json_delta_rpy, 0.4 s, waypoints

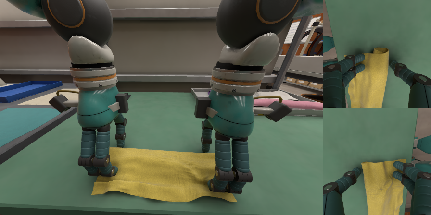R 357 -100 16, -1 0 -100, -100 6 1, 66, tips 0 -42 145, 12 41 146, -12 41 147. L 378 100 16, -2 0 -100, 100 -6 -2, 49, tips 0 34 145, 12 -33 146, -12 -33 147. Base. Head 0 26. Camera 199 0 212, 90 0 -44, 0 -100 0

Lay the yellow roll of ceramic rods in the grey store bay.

{"right": {"position": {"x": 1.3, "y": 0.2, "z": -1.0}, "rotation": {"roll": 0.0, "pitch": 0.2, "yaw": 0.0}, "grip": 0.43, "thumb": {"thumb_x": 0.0, "thumb_y": 6.1, "thumb_z": 0.0}, "index": {"index_x": 0.0, "index_y": -7.2, "index_z": 0.0}, "middle": {"middle_x": 0.0, "middle_y": -6.9, "middle_z": 0.0}}, "left": {"position": {"x": -0.1, "y": 0.1, "z": -2.5}, "rotation": {"roll": -0.1, "pitch": 0.2, "yaw": -0.2}, "grip": 0.30, "thumb": {"thumb_x": 0.0, "thumb_y": -5.9, "thumb_z": 0.1}, "index": {"index_x": 0.0, "index_y": 7.0, "index_z": 0.0}, "middle": {"middle_x": 0.0, "middle_y": 7.0, "middle_z": 0.0}}}
